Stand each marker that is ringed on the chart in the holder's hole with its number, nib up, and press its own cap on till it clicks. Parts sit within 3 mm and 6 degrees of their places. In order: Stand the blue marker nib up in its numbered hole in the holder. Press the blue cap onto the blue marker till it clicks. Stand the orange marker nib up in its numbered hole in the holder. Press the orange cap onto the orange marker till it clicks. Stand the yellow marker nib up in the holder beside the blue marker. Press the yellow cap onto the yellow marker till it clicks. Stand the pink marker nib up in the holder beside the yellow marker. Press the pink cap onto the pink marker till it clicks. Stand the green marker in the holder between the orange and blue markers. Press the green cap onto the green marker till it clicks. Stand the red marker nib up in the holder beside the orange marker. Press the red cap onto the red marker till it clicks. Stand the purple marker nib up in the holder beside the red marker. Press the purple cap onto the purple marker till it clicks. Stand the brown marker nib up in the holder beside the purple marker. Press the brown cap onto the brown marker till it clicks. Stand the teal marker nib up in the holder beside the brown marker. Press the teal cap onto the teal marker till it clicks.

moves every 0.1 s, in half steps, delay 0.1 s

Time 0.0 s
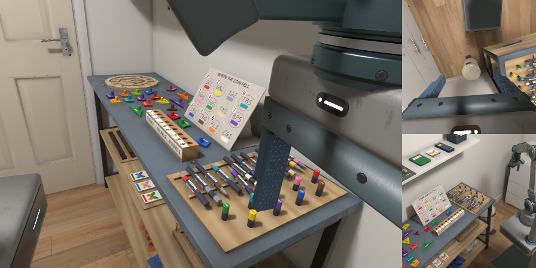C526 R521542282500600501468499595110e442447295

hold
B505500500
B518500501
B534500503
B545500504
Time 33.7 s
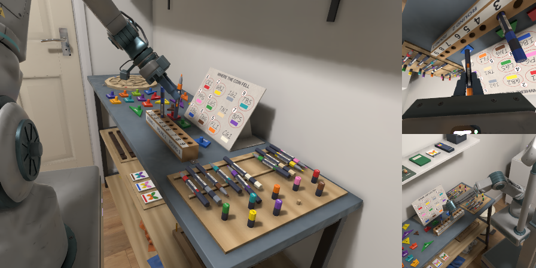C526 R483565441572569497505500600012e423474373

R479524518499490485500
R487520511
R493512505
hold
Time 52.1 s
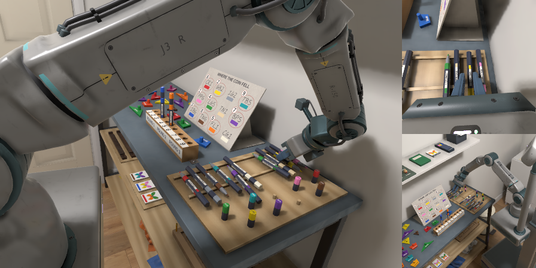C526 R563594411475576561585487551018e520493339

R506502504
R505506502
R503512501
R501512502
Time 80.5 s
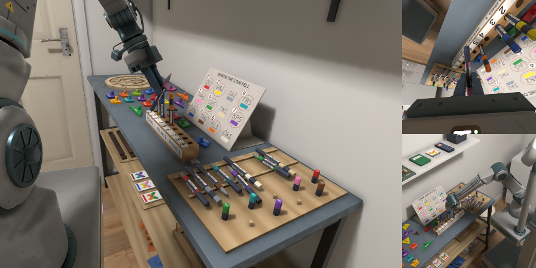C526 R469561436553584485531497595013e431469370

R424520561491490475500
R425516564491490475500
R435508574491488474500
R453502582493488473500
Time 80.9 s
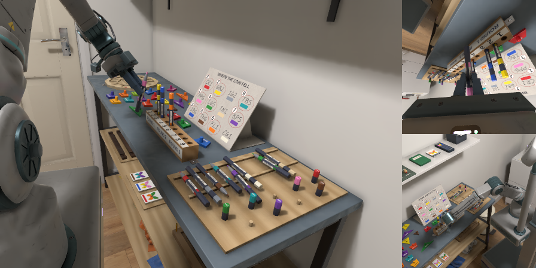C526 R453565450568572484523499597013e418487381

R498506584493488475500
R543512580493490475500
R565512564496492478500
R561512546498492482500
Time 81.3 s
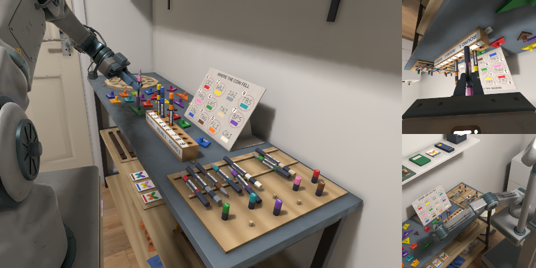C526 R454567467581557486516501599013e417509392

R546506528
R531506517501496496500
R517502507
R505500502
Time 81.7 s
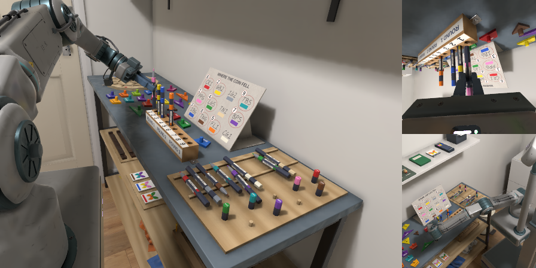C526 R463569473585551489513500599013e420514395

hold
hold
hold
hold
hold
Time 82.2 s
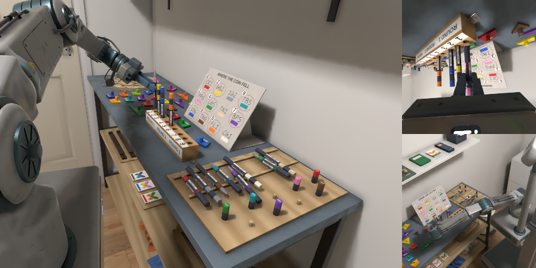C526 R463569473585551489512500599013e420514395

R504508499498500501500
R506514498
R506516498
R502512499
R500512500
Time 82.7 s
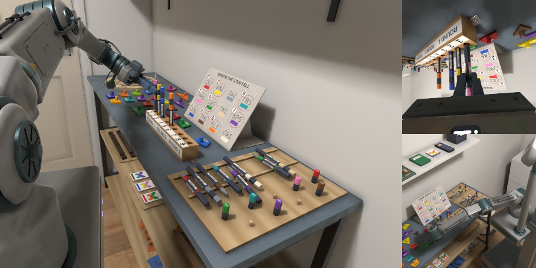C526 R464572473585551489512501599013e421516395

R500514500
R499520498
R501530497
R500532500
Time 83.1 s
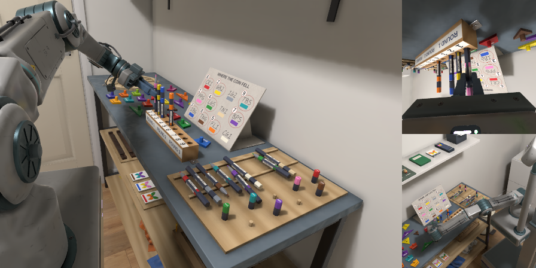C526 R464575473585551489512501599013e420518396

R500530500
R500524500
R500518500
hold
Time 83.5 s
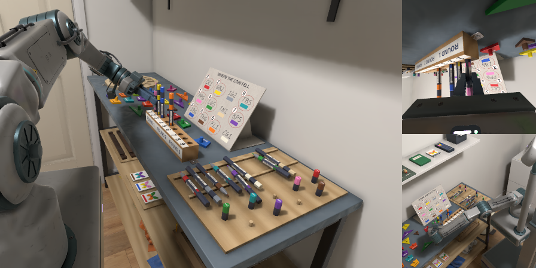C526 R464581473585551489512501599013e420522396

hold
hold
R500500500500500500510
R500500500500500500508
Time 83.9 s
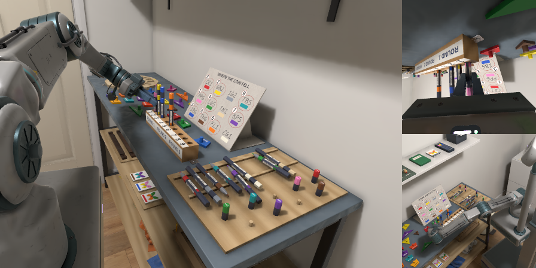C526 R464582473585551489512501599021e420522397

hold
hold
R494494500
R482484502
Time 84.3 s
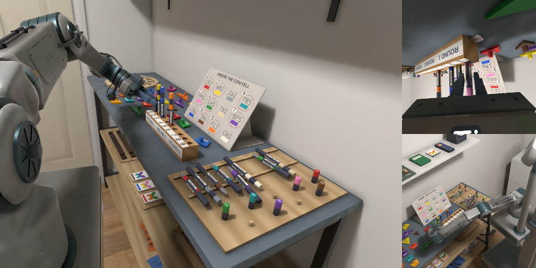C526 R463582473585551489512501599021e420522396

R467470503
R455456503
R459458504
R479480501
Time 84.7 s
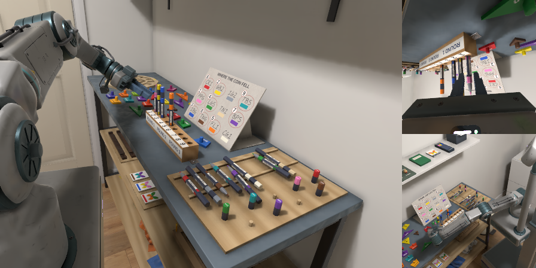C526 R455574474585551489512501599021e418522396

R498496501
hold
hold
hold
R505502477501500502505
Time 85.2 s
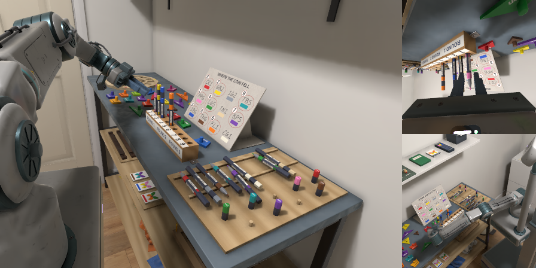C526 R455573474585551489512501599021e418522396

R509502452500498506500
R517498433501492510500
R523502422502490516500
R531506413500490519500
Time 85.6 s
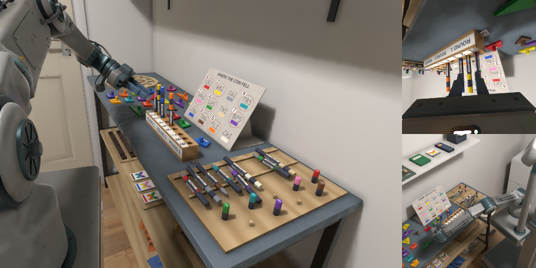C526 R457574463583555493508501600026e415499387

R541506405501488521500
R551504404500488523500
R557504404500488523500
R564504410499488522500
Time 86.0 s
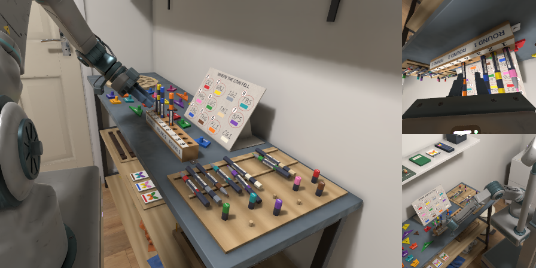C526 R467575444573568501499500600026e421476374

R567504413497488522500
R573502417497488522500
R576500420497488522500
R577500424497488522500
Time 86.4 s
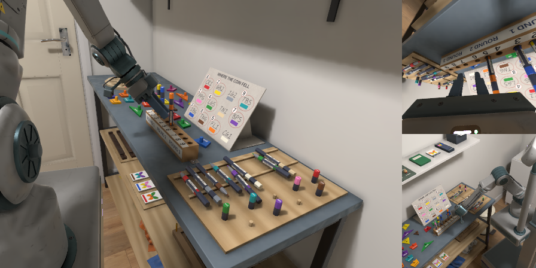C526 R482575425561579507489500599026e434463362

R580500427497486520500
R582500431497486520500
R582500431495488521500
R584500432495488521500
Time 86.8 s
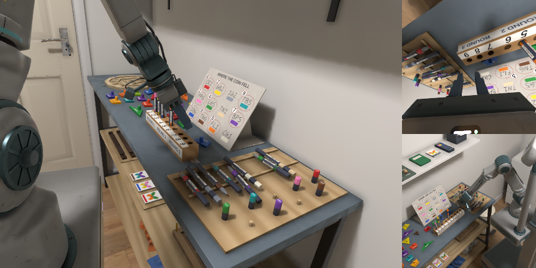C526 R499575410547587510479500598026e449456351

R586500436495488521500
R587500440494488519500
R588502442494488519500
R591502445494486519500
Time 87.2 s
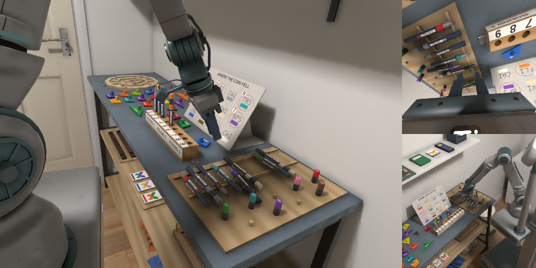C526 R517575397533594510471500596026e467454342

R594504448492486520500
R598506453492486520500
R603508462492486520500
R605512467492486520500
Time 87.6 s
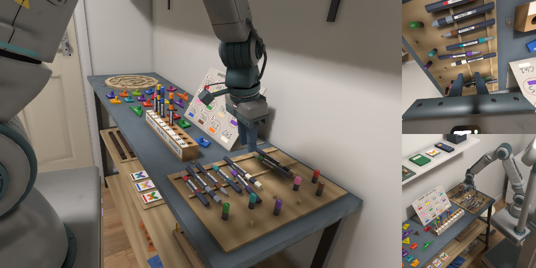C526 R538576387517598508461499592026e487459334

R605520472490488520500
R594530478490488519500
R573540485492490513500
R549542489494492508500
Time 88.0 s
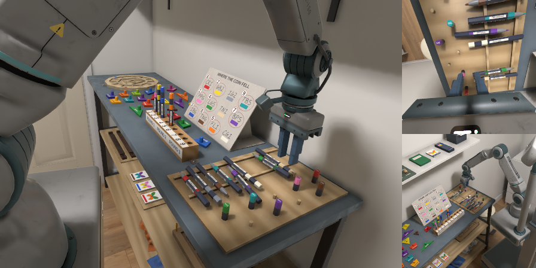C526 R559581381502600503453499588026e505472333

R523534494
R509524497
R500512500500500500500
hold
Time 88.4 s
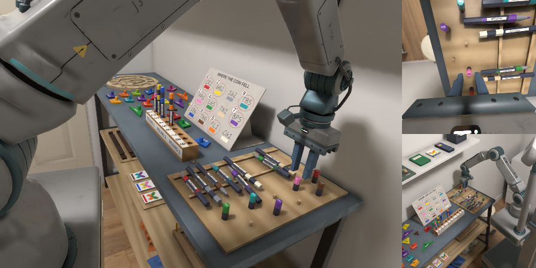C526 R564588380499600501450499587026e509477334

R501502502
hold
R500500500
R499498498
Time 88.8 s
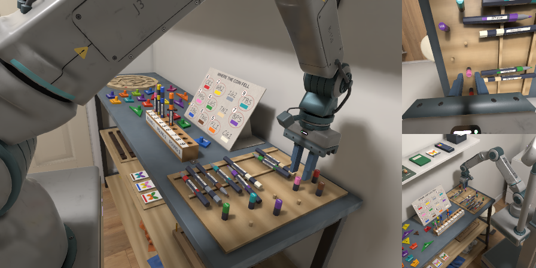C526 R564588381499600501450499587026e510477335

R501504497
R502518499
R503528501
R501528502
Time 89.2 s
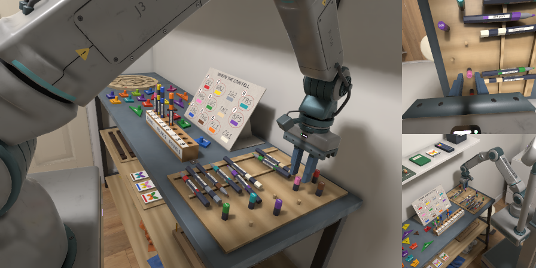C526 R564592381499600501450499587026e511479335

R500522500
R499516498
R500510500
hold
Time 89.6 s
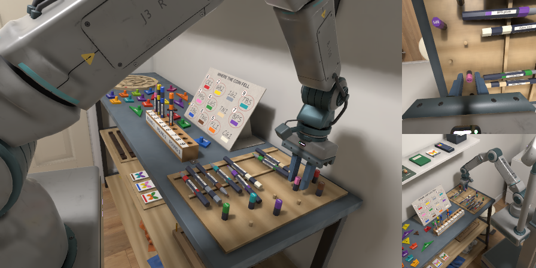C526 R564595380499600501450499587026e512481336

hold
R500498500500500500474
hold
hold
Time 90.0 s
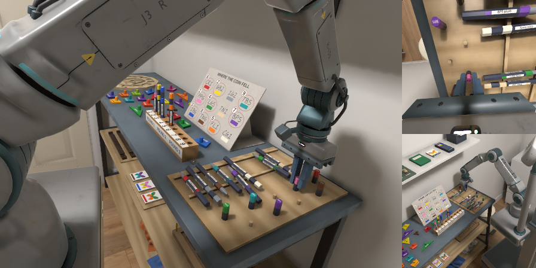C526 R564595381499600501450499587013e512481336

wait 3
R499476498
R494454502
R469444526
R442450552
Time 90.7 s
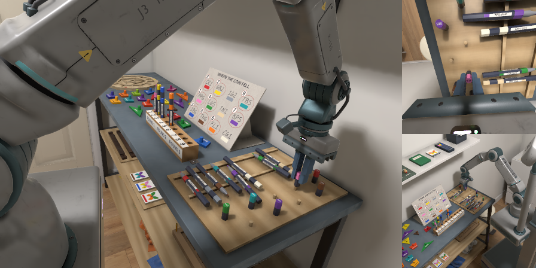C526 R563589381499600501450499587013e508476335

R427458570
R422466574
R420472573
R420472573
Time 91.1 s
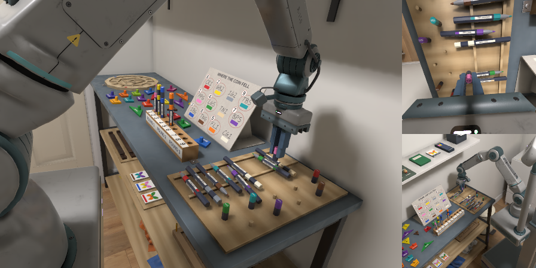C526 R547580396499600501450499587013e498471342

R421470572
R423470571
R421472572
R420472575
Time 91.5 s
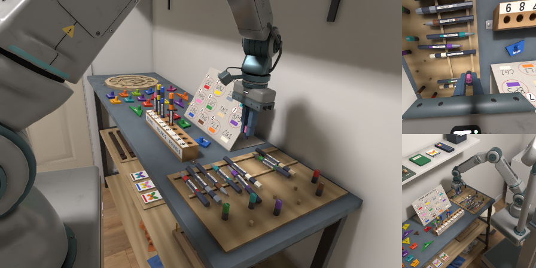C526 R530574411499600501450499587013e490468349

R420470575
R420470573
R421472572
R422472574
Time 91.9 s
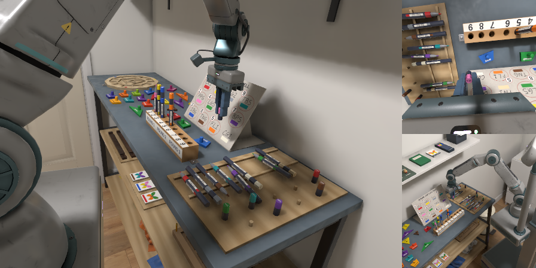C526 R513568427499600500450499587013e482468356

R420472575
R420472573
R421470572
R421470572
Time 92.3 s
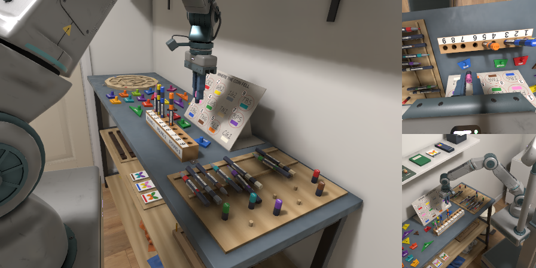C526 R495562443499600500450499587013e474471365

R421472572
R420472575
R420476575
R421482572502498499500
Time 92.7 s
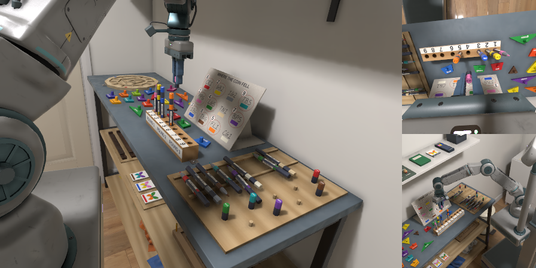C526 R478555459499600500450499587013e466479375

R433494562
R445506549
R463514534
R479514520
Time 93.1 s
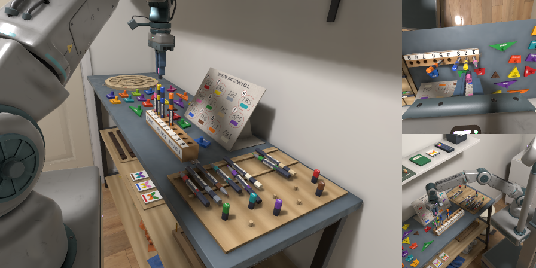C526 R464555472499600500449499586013e460488384

R493508509
R497504503
hold
hold
